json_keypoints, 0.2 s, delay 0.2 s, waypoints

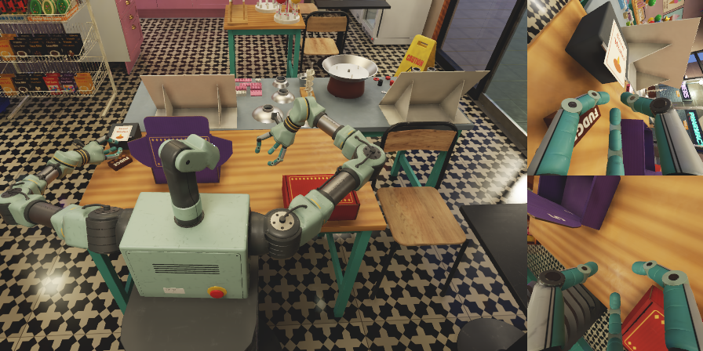R 514 -176 165, 0 53 -85, 0 -85 -53, 57, tips 0 -37 146, 32 18 147, -32 18 147. L 651 458 79, 84 -43 -34, 39 3 92, 20, tips 0 18 147, 15 -9 147, -15 -9 147. Base. Camera -505 -173 985, 74 1 -67, 2 -100 1
{"right": {"points": [513.1, -240.2, 266.8, 513.8, -143.6, 185.8, 513.5, -209.1, 144.6], "thumb": [0.0, -36.6, 146.1], "index": [31.6, 18.0, 146.5], "middle": [-32.3, 18.5, 146.7]}, "left": {"points": [550.8, 509.5, 119.4, 659.1, 459.1, 96.8, 643.7, 457.7, 60.4], "thumb": [0.0, 17.7, 146.6], "index": [15.5, -8.9, 146.8], "middle": [-15.4, -8.9, 146.8]}, "base": [0.0, 0.0, 0.000]}

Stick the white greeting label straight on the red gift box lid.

{"right": {"points": [513.4, -239.8, 266.4, 514.1, -143.3, 185.3, 513.7, -208.4, 144.3], "thumb": [0.0, -36.7, 146.1], "index": [31.7, 18.5, 146.9], "middle": [-32.1, 18.5, 146.7]}, "left": {"points": [561.2, 511.8, 118.5, 669.7, 461.8, 95.8, 654.5, 460.4, 59.8], "thumb": [0.0, 17.5, 146.6], "index": [15.8, -9.3, 147.1], "middle": [-15.4, -9.0, 146.9]}, "base": [-0.3, -0.2, 0.000]}
